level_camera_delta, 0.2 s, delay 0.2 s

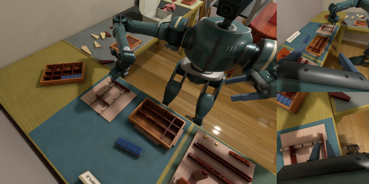R -113 589 563, -35 90 26, 62 1 79, 20. L 362 397 332, -86 50 14, 32 29 90, 110. Base. Camera 655, 2 79 62, 100 -3 0

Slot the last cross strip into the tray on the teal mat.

R499508502500500500500 L500500500 B500500500
